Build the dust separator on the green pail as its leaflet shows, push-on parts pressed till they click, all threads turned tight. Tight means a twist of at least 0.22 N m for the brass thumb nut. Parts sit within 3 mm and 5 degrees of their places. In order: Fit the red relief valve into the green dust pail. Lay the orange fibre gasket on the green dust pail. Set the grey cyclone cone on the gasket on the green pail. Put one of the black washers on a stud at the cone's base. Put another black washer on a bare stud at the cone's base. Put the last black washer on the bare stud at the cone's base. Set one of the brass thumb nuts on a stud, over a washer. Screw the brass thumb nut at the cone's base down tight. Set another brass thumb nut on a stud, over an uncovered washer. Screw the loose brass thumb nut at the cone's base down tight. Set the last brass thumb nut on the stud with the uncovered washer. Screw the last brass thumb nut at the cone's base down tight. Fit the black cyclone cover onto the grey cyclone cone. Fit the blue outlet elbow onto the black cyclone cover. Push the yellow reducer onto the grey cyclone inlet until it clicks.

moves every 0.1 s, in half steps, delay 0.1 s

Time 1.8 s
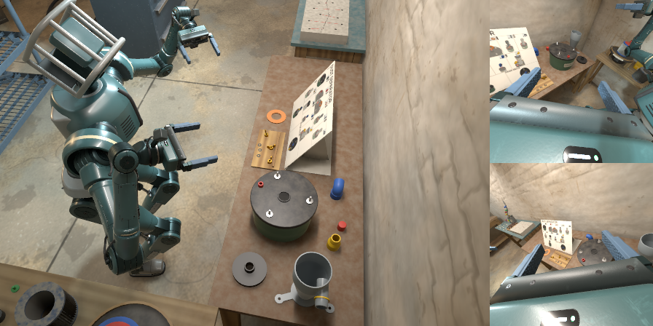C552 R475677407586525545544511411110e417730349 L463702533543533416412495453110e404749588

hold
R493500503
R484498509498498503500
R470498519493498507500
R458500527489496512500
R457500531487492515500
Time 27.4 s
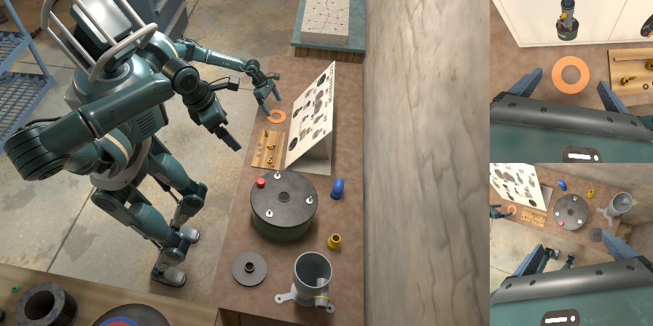C552 R491663403542589515532500405110e407622352 L533789557546586476454500411106e435723577

L511528491
L514534490
L513534492
L509528494
L505520496
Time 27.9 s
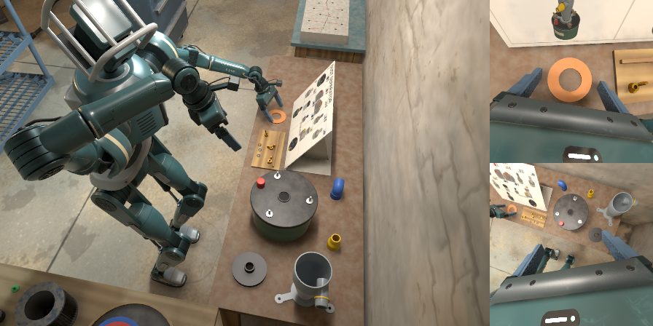C552 R491663403542589515532500405110e407622352 L535797555546586476454500411106e438728573

L503514499
L500510500
L500506500
L500504500
hold
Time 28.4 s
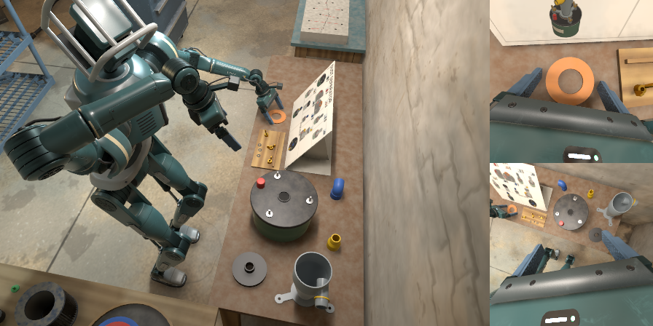C552 R491663403542589515532500405110e407622352 L536800554546586476454500411106e440730571

hold
L500500500500500500479
hold
hold
hold
hold
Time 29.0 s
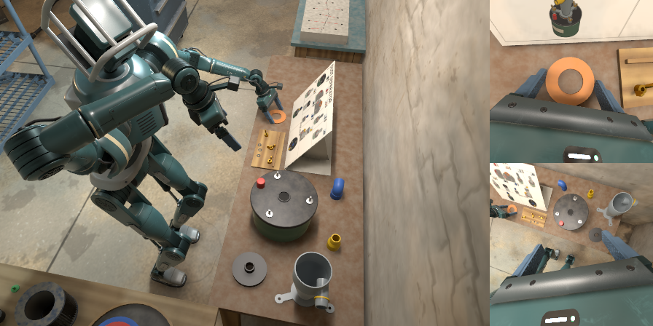C552 R491663403542589515532500405110e407622352 L536800554546586476454500411089e440730571

hold
L500500500500500500495
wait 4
L499492497
L499482494
L495466487
L492452473500502500500
L490438454500506500500
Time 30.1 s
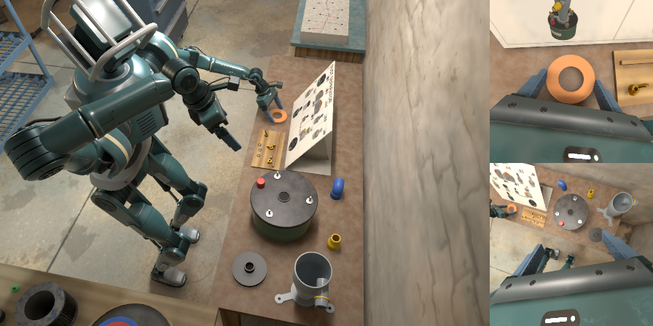C552 R491663403542589515532500405110e407622352 L535796553546586476454500411088e439728573

L487430441500506500500e493482514
L485430429500506500500
L486434425500508500500
L491438421500510500500
L493442418499508502500
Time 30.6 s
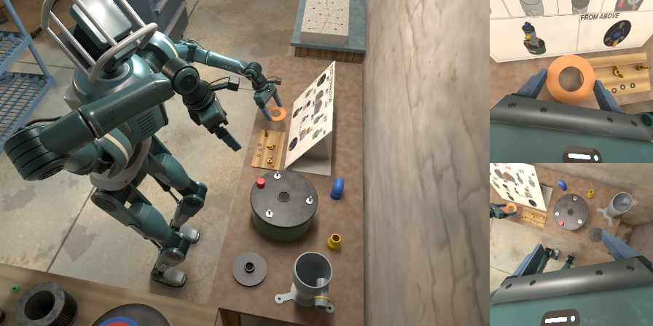C552 R491663403542589515532500405110e407622352 L532778537545586474449501414088e438723576

L493446415499508502500
L492448412498508499500
L496454410498508499500
L497458408500508500500
L499462405500508500500
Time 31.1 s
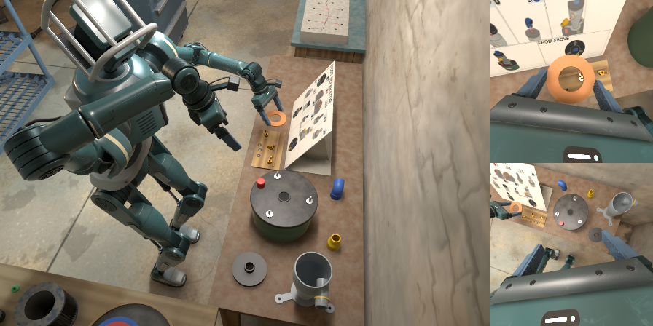C552 R491663403542589514532500405110e407622352 L530764513543585470443500418088e446726572

L499464405500508500500
L500468403500508500500
L502472402500508500500
L502476402498508499500
L502480402497508501500e547520423
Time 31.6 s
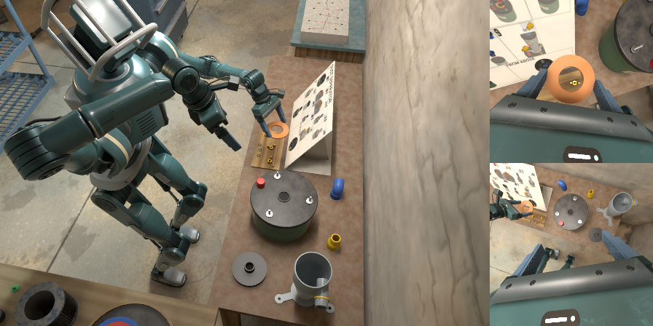C552 R491663403542589514532500405110e407622352 L530755487540586468437501423088e461732557

L503484400499508502500
L506488400500508500500
L506492400500508500500
L506496400500508500500
L506502400500506500500
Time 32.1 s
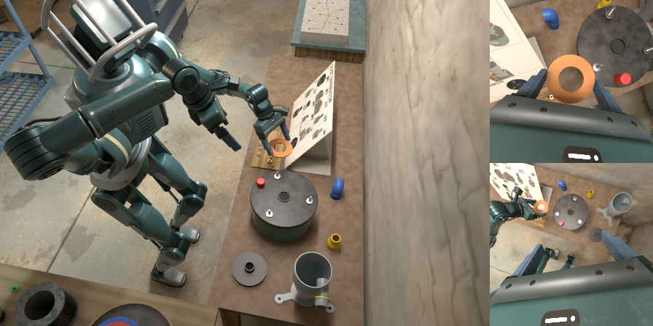C552 R491663403542589514532500405110e407622352 L531751460537586464431500428088e473735536

L506506400498506499500
L506512400498508499500e516498419
L504518401500508500500e512496419
L504522409500506500500e506494427
L505524421498504499500
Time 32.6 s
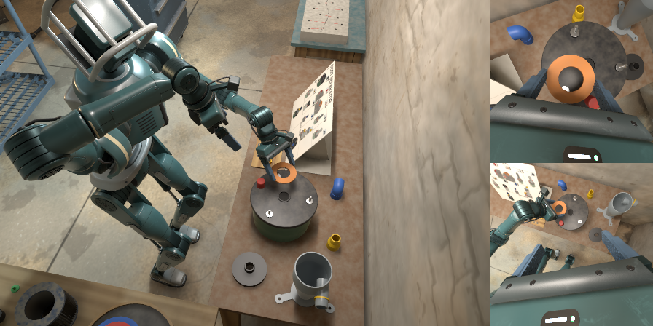C552 R491663403542589514532500405110e407622352 L532753432534586462426500433088e480734514

L504520445
L501514467500502500500e506492480
L500506486e508492496
hold
L502500501
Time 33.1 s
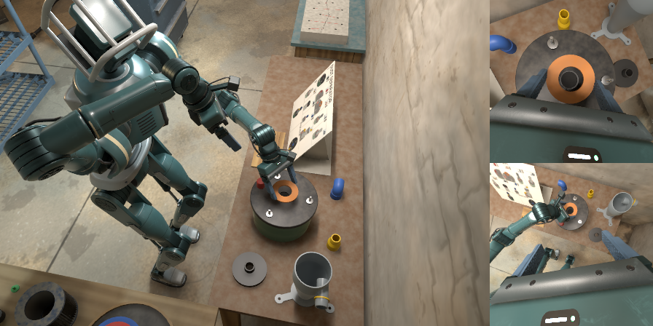C552 R491664403542589515532500405110e407623352 L533758419533586461424500435088e481732504

hold
L500502500
L500506500
L500512500
L499522502
L499530502
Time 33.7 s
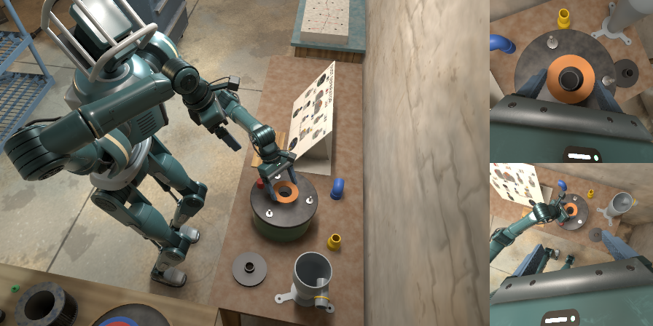C552 R491663403542589515532500405110e407623352 L533759419533586461424500435088e481732504

L499528502
L499522502
L500516500
L500512500
L500508500
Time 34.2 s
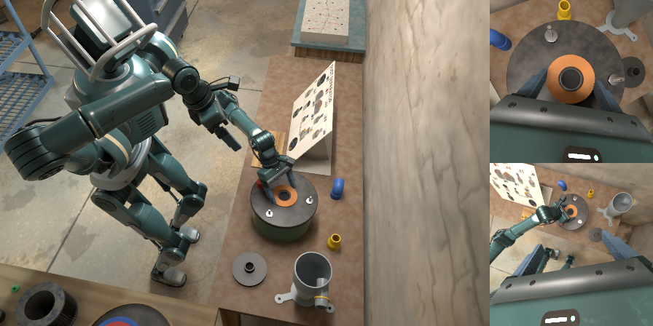C552 R491663403542589515532500405110e407623352 L533766419534586461424500435088e479734505

L500506500
hold
hold
L500504500500500500512
hold
L500504500
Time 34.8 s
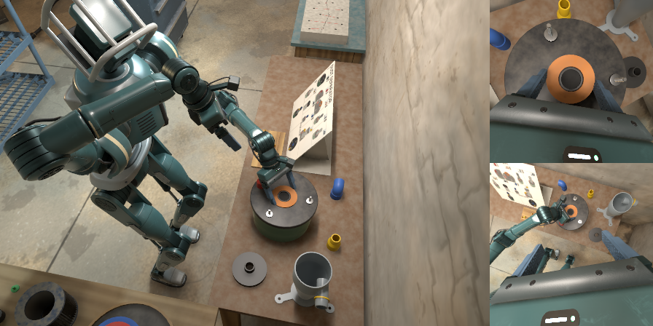C552 R491663403542589515532500405110e407623352 L533766419534586461424500435091e479734505

hold
hold
hold
L500496500
L499484502
L502466508
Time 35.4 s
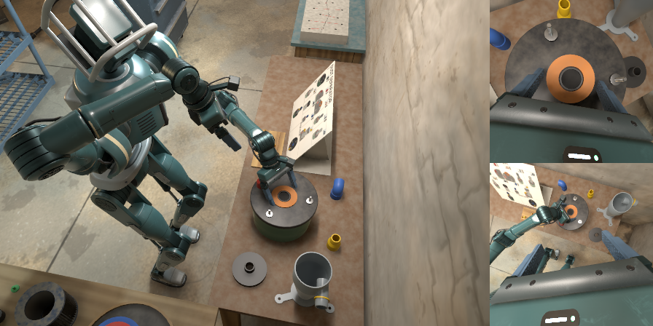C552 R491664403542589515532500405110e407623352 L533766419533586461424500435100e479734505

L504452519
L508444537
L511442556
L514446572
L515452581e504490554
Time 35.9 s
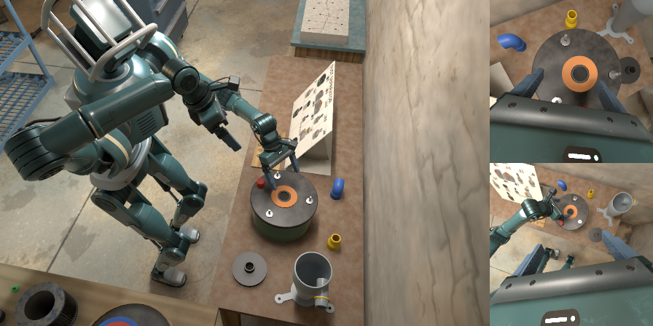C552 R491663403542589515532500405110e407623352 L535752429534586461424500435100e482731511

L519458586e501492556
L518466587
L516476583
L514482575
L511490556
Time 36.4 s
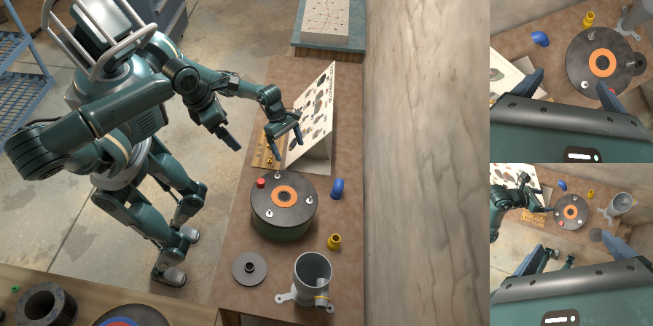C552 R491664403542589515532500405110e407622351 L540743452534586461424500435100e482729527

L508496534
L504500515
hold
L500500500
hold
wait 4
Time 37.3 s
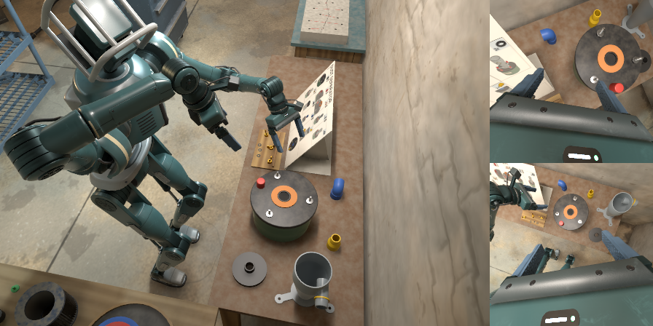C552 R491663403542589515532500405110e407622352 L541742458533586461424500435100e481727533

hold
R501500498
R500498490500502500500
R500494476499506497500
R500488457499510494500
R498484438500512493500e465510484
R496482425501516491500e453514480
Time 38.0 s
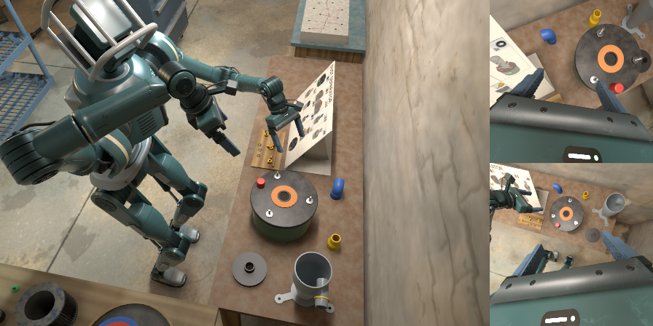C552 R491662396545588512527499404110e405624350 L541742458533586461424499435100e481727533

R492482409501518488500e449522475
R485484398501520488500e445532470
R479490389502522489500e444538469
R474496385504524491500e442546468
R469506382506524492500e443556466
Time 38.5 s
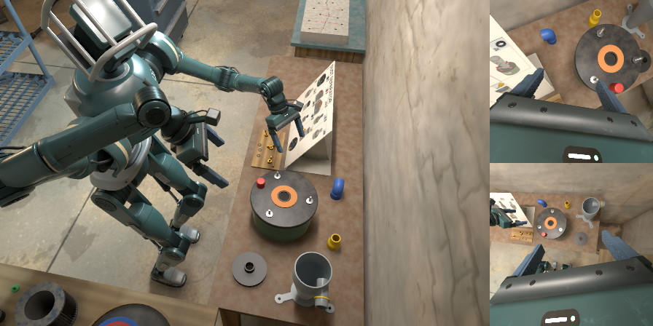C552 R487658370556583505509500400110e391631343 L541742458533586461424499435100e481727533

R468520386507522493500e449566465
R467534395511518495500e456574465
R471546408512514496500e466582465
R481558422512512496500e479586466
R492570441511506498500
